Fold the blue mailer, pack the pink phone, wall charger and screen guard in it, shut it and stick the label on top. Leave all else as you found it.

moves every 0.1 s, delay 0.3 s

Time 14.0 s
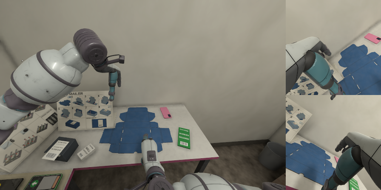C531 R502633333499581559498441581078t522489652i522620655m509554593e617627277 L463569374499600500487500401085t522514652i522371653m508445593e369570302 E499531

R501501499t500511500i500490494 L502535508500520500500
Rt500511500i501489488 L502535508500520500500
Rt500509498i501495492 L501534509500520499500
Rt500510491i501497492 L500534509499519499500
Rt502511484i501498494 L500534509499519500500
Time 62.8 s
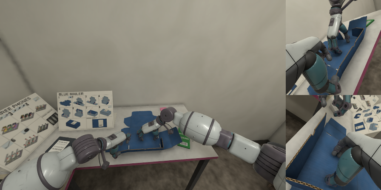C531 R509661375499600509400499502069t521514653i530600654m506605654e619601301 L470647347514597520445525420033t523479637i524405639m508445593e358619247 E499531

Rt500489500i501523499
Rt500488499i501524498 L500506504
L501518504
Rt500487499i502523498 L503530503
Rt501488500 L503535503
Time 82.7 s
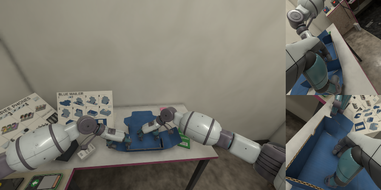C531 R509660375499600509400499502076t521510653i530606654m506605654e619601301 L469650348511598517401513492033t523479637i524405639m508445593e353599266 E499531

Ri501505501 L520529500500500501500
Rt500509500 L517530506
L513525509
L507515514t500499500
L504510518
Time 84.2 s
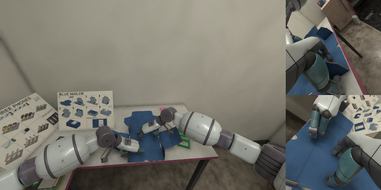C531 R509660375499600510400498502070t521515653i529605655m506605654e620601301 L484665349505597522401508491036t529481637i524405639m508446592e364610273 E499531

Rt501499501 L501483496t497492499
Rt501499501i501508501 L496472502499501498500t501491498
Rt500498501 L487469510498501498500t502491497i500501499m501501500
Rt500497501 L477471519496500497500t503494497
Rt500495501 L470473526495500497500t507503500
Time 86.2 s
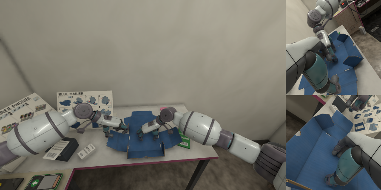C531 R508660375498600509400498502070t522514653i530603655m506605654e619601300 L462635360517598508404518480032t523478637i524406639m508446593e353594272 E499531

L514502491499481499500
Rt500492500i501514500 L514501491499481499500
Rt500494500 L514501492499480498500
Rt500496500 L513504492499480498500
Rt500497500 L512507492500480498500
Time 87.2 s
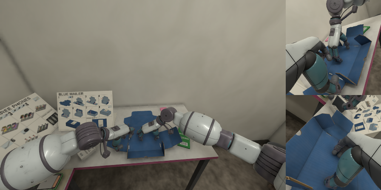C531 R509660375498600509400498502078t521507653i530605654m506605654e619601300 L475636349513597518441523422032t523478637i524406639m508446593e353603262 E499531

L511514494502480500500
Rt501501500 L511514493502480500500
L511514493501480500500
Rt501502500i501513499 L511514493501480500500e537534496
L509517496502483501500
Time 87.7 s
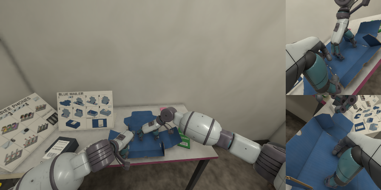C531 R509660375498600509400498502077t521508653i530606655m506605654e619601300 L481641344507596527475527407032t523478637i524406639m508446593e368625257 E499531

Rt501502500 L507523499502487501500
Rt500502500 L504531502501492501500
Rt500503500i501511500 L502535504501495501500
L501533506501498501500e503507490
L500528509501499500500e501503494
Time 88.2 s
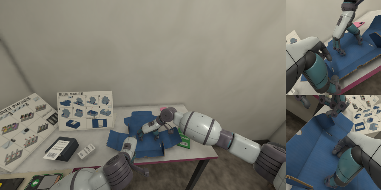C531 R509661375498600509400498502077t521509653i530607654m506605654e619601301 L485650341500595531501531405032t523478637i524406639m508446593e383639253 E499531

Rt501504501 L499520513500499500500e501501499
Ri501510500 L499511517e503500504
Rt501505501 L498502520497500500500e503498512
L498494520494500500500e505496519
L499489521491500500500e507494525
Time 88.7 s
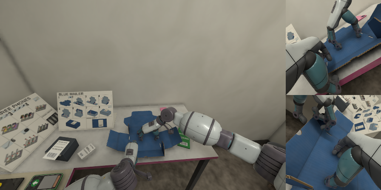C531 R509661375498600509400498502077t521509653i530607654m506605654e619601300 L485661344499595532503532405032t523478637i524406639m508446593e384641250 E499531

Rt501506500i501509500 L499486522489500499500
L498488523489500499500
Ri500509500 L498491523491500500500
L498494522493500500500
Rt500507500i500508500 L498496520495500500500
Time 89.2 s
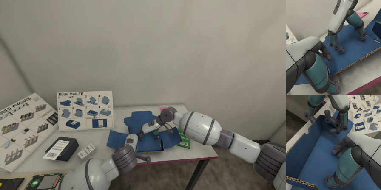C531 R509661375499600509400498502077t521509653i530607654m506605654e619601301 L484656352500598520504520402032t523479637i524406639m508446593e387639260 E499531

L498499516497500500500
hold
Rt501508500
Ri501507500 Lt500499500
hold
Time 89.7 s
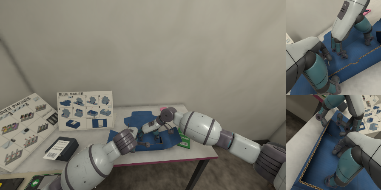C531 R509661375498600509400498502077t521509653i530607654m506605654e619601301 L484653360499599511504511401033t524479637i524406639m508446593e390636269 E499531

Ri501506501 L499503506
Rt501509501 L499503509
L499502510t500498499
hold
Ri501506500
Rt501510500i501505500
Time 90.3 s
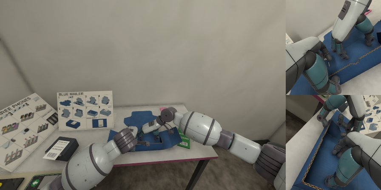C531 R509661375498600509400498502077t521509653i530607655m506605654e619601301 L484653361499599511504511401034t524480638i524406639m508446593e391636270 E499531

Lt499496498
L499504502
L500505495501500500500t499495498e495501495
Ri501504500 L500506489503500500500e493502490
Rt501511499 L501508485504500500500e493504485
L501510484505500500500e493506482
L500512485505500500500t500499500
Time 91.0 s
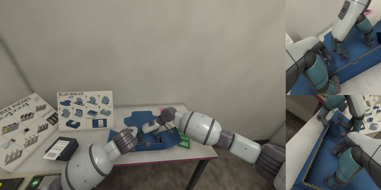C531 R509661375499600509400498502076t521509654i530607655m506605654e619601301 L484653360499599512503512401031t524478637i524406639m508446593e390636269 E499531

Rt501512500i500503501 L500511489504500500500t500500501
Lt500501501
Ri500502501 Lt500502501
Rt501513500
Ri501502501 L499503503t501502500
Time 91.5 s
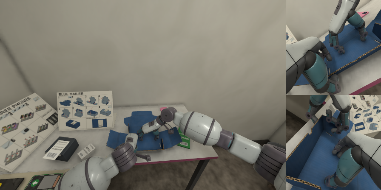C531 R509661375498600509400498502077t521509653i530607654m506605654e619601300 L484656352499598521503521402030t523476636i524406639m508446593e387639261 E499531

hold
Rt502514500 L499503503500500500500
Ri501502500 L499502503
L499502502
hold
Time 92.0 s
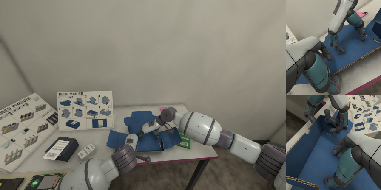C531 R509660375498600509400498502076t521510653i530606655m506605654e619601300 L484657351499598522503522402032t524479637i524406639m508446593e387639260 E499531

Rt501509501i501501501
hold
Rt500506501 L500503503
Rt500504500 L500505498500500500500
Rt500502500 L500505492501500500500
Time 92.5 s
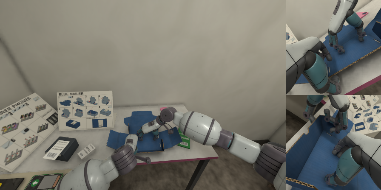C531 R509660375499600509400499502070t522515653i530606654m506605654e619601301 L484656351499598522503522403033t524479637i524406639m508446593e387639260 E499531

Rt499501500i500503501 L500496489502501500500
Rt499500500 L499483490502503500500
Rt499498500 L498475494501506500500e486488505
Rt499497500 L496473498500509500500
Rt500497500i501504500 L493474505498514500500
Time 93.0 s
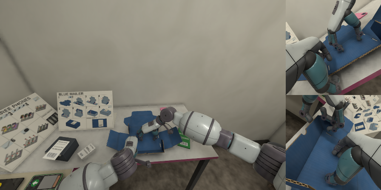C531 R508660375499600509400499502068t522516653i530605655m506605654e619601301 L485656347499597524503524403033t524479637i524406639m508446593e386639257 E499531

Rt499496500i501505500 L491475510496518500500
Rt499495500 L489478513496520500500
Rt499494500i501506500 L488482514496520500500
Rt499494500 L487490515497520500500
Rt499493500 L487496516498521500500e469464503
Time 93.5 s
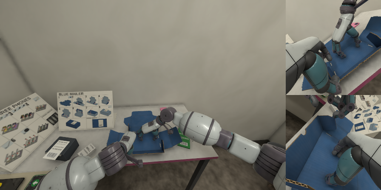C531 R508661375498600509400498502069t522515653i530604655m506605654e619601301 L482641346504597523480523405033t524479637i524406639m508446593e372626262 E499531

Rt499492501i501507501 L486501516498521500500
Rt499491501 L485501516498520500500
Ri501508501 L485501517498520500500
Rt499490500 L486501517498520500500
Rt499489500i502510500 L486501518498520500500
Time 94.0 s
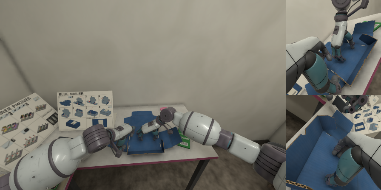C531 R508660375499600509400498502069t522514653i530603654m506605654e619601301 L476636351509598517447519417033t524479637i524406639m508446593e358609264 E499531

L486502517498521500500
Rt499488499i502511500 L485501518498521500500
Rt498487499 L486502517498520500500
Rt498487499i501512500 L486501517498520501500
L487502516498520501500
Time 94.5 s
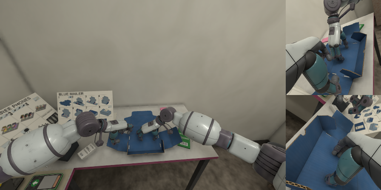C531 R508660375499600509400499502069t522514654i530603655m506605654e619601301 L469635357512599512423517438033t524479637i524406639m508446593e353599267 E499531

L487501517498520501500
Rt500495500i501511500 L488502516498519500500
Rt501496500 L492501512499512500500
Rt501497500
Rt501498500
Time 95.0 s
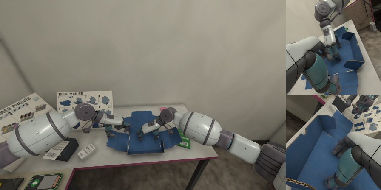C531 R508661375498600509400498502079t520506653i530605654m506605654e619601300 L462635363514599505406515469033t524479637i524406639m508446593e354595273 E499531

Rt501499500
Rt501500501i501511501
Rt501500501i501511501
Rt501501501 L499503504
Rt501501500 L499504504
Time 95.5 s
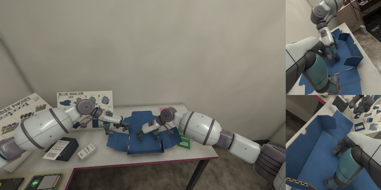C531 R508661375498600509400498502078t520506653i530605654m506605654e619601300 L460634365514599503403514479033t524479637i524406639m508446593e356595276 E499531

Rt501502500
Rt502502500 L500503504
hold
Rt502503500
Lt500500501i500498502
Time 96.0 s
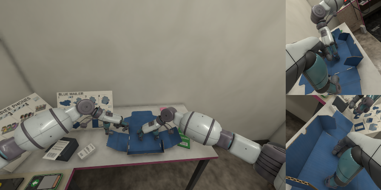C531 R509660375498600509400498502077t521508653i530606655m506605654e619601300 L460634365514599503403514479033t524479637i524406639m508446593e356595276 E499531

Rt502504501i500510499 Lt500506508i500491510m500498514
Lt502519515i502478515m498485539
Rt502505501 Lt499528514i504471512m497449556
Lt499527507i506477505m498434546
Rt503506501 Lt498515501m500446521
Lt498507499i503497499m501472502
Lt498503499m500485499
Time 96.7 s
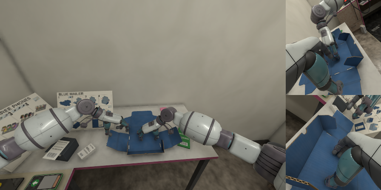C531 R509660375498600509400498502077t521508653i530606654m506605654e619601301 L460634365514599503403514479084t524502653i526377654m505418644e356595276 E499531

Rt503506500i501508500
hold
Rt503507500 L500504506499501501500t500498500i500498499m500504500
Ri500507500 L503505516497502502500t500494501i500501499m500508500
L506507528496503502500t500491501i500504499m500511500
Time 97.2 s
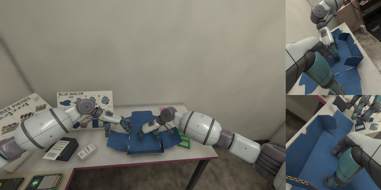C531 R509660375499600509400499501077t521509654i530607654m506605654e619601301 L460634365514599504403514479119t522514652i530376655m506370654e356595276 E499531

Rt503508500 L509508535495504503500t500490501i500505498m500511500
Rt504508500i501506501 L509509536494504503500t500490500i500504498m500511500e530499535
Rt504509500 L509507536494504503500t500489500i500505499m500511500e531496535
Ri500505501 L508507536495504504500t500489500i500507500m500511500e532495534
L509509535495504504500t500489500i500510500m500511500e534496533
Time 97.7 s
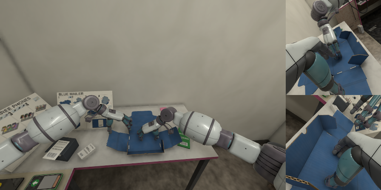C531 R509660375499600509400499501077t521509653i530607654m506605654e619601301 L462636373511599499402511482102t522505653i530382656m506381654e364596285 E499531

L509508535495504504500t500489500i500511500m500511500e535494532
Rt504510500i500505500 L508509533495504503500t500489500i500511500m500511500e535493530
Ri500504500 L507510530495504503500t500489500i500511500m500512500
L506512523t500490500i500511500m500512500
Rt504511500 L506513515499501502500t500491500i500511500m500511500
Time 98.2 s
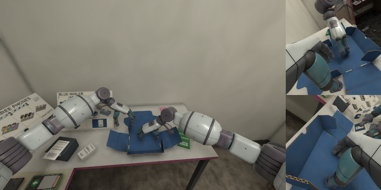C531 R509661375498600509400498501077t521509653i530607655m506605654e619601300 L467638389505599488401504489071t522488653i530394654m506399654e381594303 E499531

Ri500503501 L504515507t500491500i500511500m500504500
L503516503t500491500i500505500m500503500
Ri500502501 L502518501t500497500i500505500
Rt504512500 L503518501t500497500i500503500m500502500
Ri500502500 L503517501t500498500i500503500
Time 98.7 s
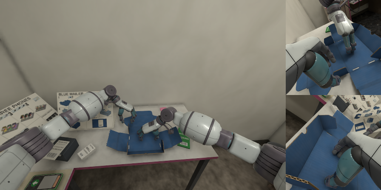C531 R509661375498600509400498501077t521509653i530607654m506605654e619601300 L470643398501599483400500493040t522473653i530411655m506415654e393593311 E499531

Rt504513500 L503516501t501488497i500508498m500504499
Ri500501500 L502515501t500498500i500503500m500502500
L501514502t499497500i500504500m500505500
Rt504514500i500500501 L500513502t499498501
L500512502t499498500i500504500m500504500
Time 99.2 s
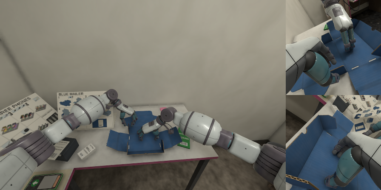C531 R509661375498600509400498501077t521509653i530607654m506605654e619601301 L472650397501599483400500493028t522466653i529418654m506417654e394596310 E499531

L499509502t500497500i500504500m500504500
Ri500500501 Lt500497500i500504500m500504500
Ri500500501 Li500503500
Ri500500501 Lt500499500i501500500m500499500
Ri500500501 Lt501489497i500507498m500504499
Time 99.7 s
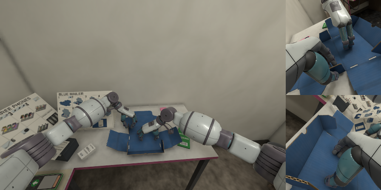C531 R509661375498600509400498501075t522510653i530607654m506605654e619601301 L472655396501599483400500493018t521461653i529424654m506423654e395599309 E499531

Lt500499500i500501500m500502500
Rt502509500 Lt500498501i500503501m500504501
Rt501507500 Lt499501502i500501502m500503501
Lt500498501i500504500m500505500
Rt500505501 Lt500495500i500507500m500506500
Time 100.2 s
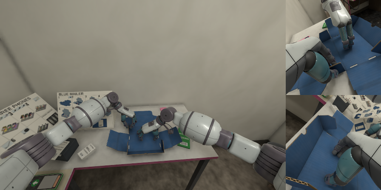C531 R509661375498600509400498502071t523514653i529605655m506605654e619601301 L472655396501599483400500493005t522454652i530430653m506428654e395599309 E499531

Rt499504501i501500500 Lt500494500m500505500
Rt499503501 Lt500498499i500502499m500501499
Rt499502500i501501500 Lt501488495i500507496m500503497
Rt498501500 Lt502479491i499512494m500506496
Rt498501500 Lt503474490i499516493m500508496
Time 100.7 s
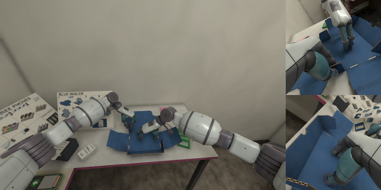C531 R508661375499600509400499502070t523515654i529605655m506605654e619601301 L472654396501599483400500493000t521454654i530433656m506433655e395598309 E499531

Rt498500500i501502501
Lt503477491
Rt497499500 L500502504
Rt497498500
Ri501503501 L501501504
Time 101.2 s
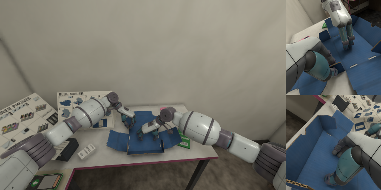C531 R508661375499600509400499502070t523514653i530604654m506605654e619601301 L472655396501599483400500493000t521451653i529434654m505433654e395599309 E499531

Rt497497500
Ri502504501
Rt497496500i502505501
L500501502501500500500
Rt496495500i502506501 L501498497506500500500
L501495492511500501500e474500485
Rt496494500 L501494488513500501500e469500481
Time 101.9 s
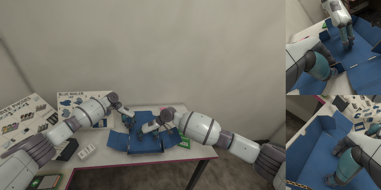C531 R508661375499600509400498503071t523513653i530603655m506605654e619601301 L473655396501599483400500493000t521451653i529434654m505433654e395599309 E499531

Ri501507500 L502495487513500500500e471501480
Rt495493500 L503496486513500500500
Ri501508500 L503498484513500500500
Rt495492500i501509500 L503499483513500500500
L503501483513500501500
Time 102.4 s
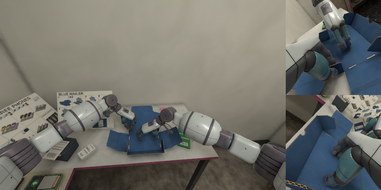C531 R508660375498600509400498503071t523513653i530603655m506605654e620601300 L473652391499600502400500493000t521451653i529434654m505433654e384599301 E499531

L503503483513501501500
Rt495491499i501510500 L504505483512501501500
L503506483512500500500
Rt494490499i501511500 L503508483513500500500
Rt494490500i501511501 L503510483513501501500
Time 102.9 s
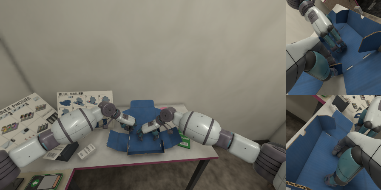C531 R508660374499600509400499503071t523513653i530603654m506605654e619601300 L474651384497595530400500493000t520451653i529434654m505434653e371601288 E499531

Ri501512501 L504512484512501501500
Rt496491500 L504514485512500500500
Ri500512500 L503513487511500500500
Rt498494500 L502510491
L502506496501501500500
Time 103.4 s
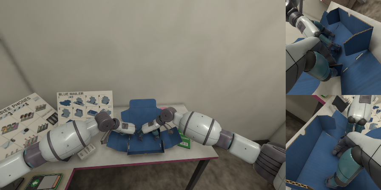C531 R508660375498600509400498502076t520508653i530604655m506605654e620601300 L475654378496587550400500493000t520451653i529433655m505434653e365605280 E499531

Rt499495500i501513500 L502504499
hold
L502505499499500500500t506476491m501506498
Rt500496500i500513499 L502506497501500500500
L502507496501500501500
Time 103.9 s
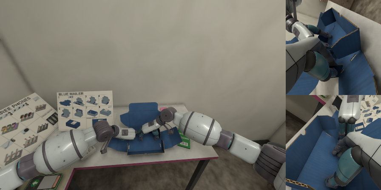C531 R508660375498600509400498502076t520509653i530604655m506605654e620601300 L475656375496580560400500493000t519451653i529433655m505435653e363608274 E499531

Ri500514499
L502505499499500500500
Rt501497499
hold
R502524500t502497499
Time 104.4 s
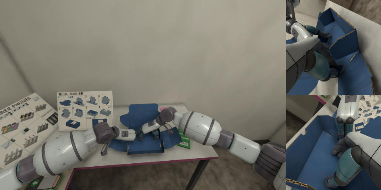C531 R508660375498600509400498502075t520509653i530605655m506605654e620601300 L475656375495578562400500492000t520452653i529433654m506435654e363609273 E499531

R502514500t502497500
R501502500t502502501i500502500m500498500 L501504499t507476490i500517492m501505497
R501487500t501508501i500494500m500494500
R500470499501501498500t500512501i500489500m500491500e506483505
R503454498503500499500t500512500i500488500m500489500e511477503
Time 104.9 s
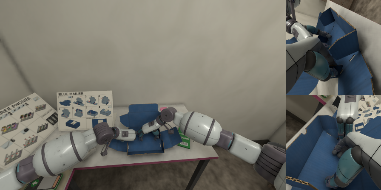C531 R509660374498600509400498501077t520509652i529607654m506605654e620601300 L475656374495578562400500492000t520452653i529433655m506435654e363609272 E499531

R510454496503499501500t500510500i500490500m500489500e516479498
R524464497500499505500t500509500i500490500m500489500
R538476498498499508500t500509500i500489500m500490500
R548485499497499510500t500508500i500494500m500495500
R552489500496500511500t500503500i500495500m500497500
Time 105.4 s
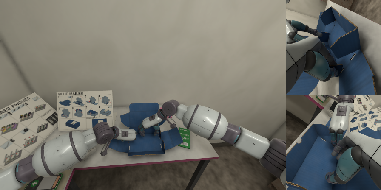C531 R512642373499599512400498501050t522523653i530595655m506591654e627592298 L476656374496578562400501492000t521451653i530434654m507434653e363609271 E499531

R553495501496503513500t500503500i500496500
R552499502497507514500t500508498i500493499m500496499e529499463
R552504503497510514500t499500500i500499500m500499500e528500460
R552505504498512515500t499500500e525501460
R552507504498513515500i500502501 Lt507476491
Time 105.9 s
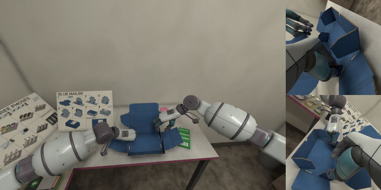C531 R535634372479597508402479503032t522531654i529584655m506584654e643591282 L476656373496579562400501492000t521451653i530434654m507434653e363609271 E499531

R546506504498513513500
R528505503499508508500
hold
hold
hold
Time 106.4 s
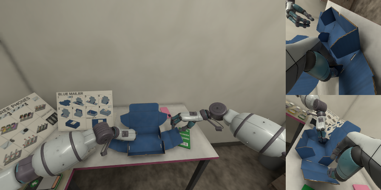C531 R558634375460591511412458522030t521533653i529584655m506583654e652591266 L476656373496579562400501492000t521452653i530434654m507434653e363609271 E499531

hold
hold
R500503500 Lt508476490m500505498
R500503501
hold
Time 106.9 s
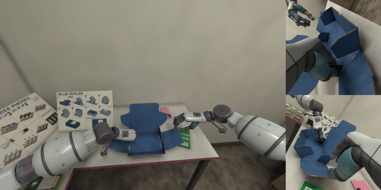C531 R560635375458590512413456524030t521533653i529584655m506583654e653592264 L476656373496579562400501492000t521451653i530434654m507434653e363609271 E499531

hold
hold
R510509499501506504500t500503500i500496499m500498500
R520517499503511508500t500506500i500493499m500495500
R527522498504514510500
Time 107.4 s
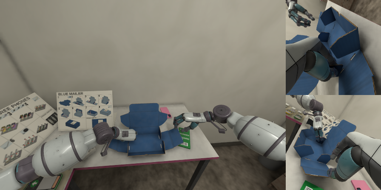C531 R560635375458590512413456524030t521533653i529584655m506583654e653592265 L476656373496579562400501492000t521451653i530434654m506434653e363609271 E499531

R525520498505514511500t500505500i500496500m500495500
R521521499504513509500t500503499m500499500e503512471
R515522499503510506500t501514496i500492498m500496498e500513478
R508522500502506503500t500500499i501500500m500499500e497513488
R502524499t501508498i500495498m500497499e494514495
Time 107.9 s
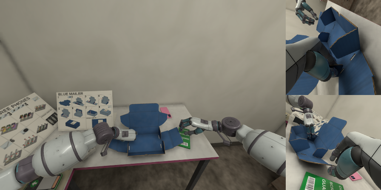C531 R570643375449582526427443537017t521539653i529577654m506577654e655596252 L476656373496579562400501492000t521451653i531433654m506434653e363609271 E499531

R499521501t500493502i500503501m500501501e493512500
R498520500t500501500i500499500m500499500e493511501
R498515500t501509497i500493498m500497499e496508501
R499505500500500500500t500499500i500501500m500501500
Rt499495502i500504501m500501501 Lt509476490i498518492
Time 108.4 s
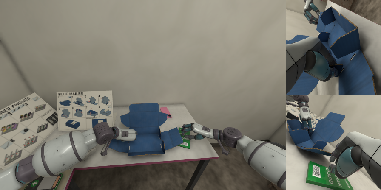C531 R573655375448579532432439541011t522543652i530574654m506575654e653604247 L476656373496579562400501492000t521451652i531433654m506434654e363609271 E499531

Rt499491503
hold
Li501517493
R500500501
hold
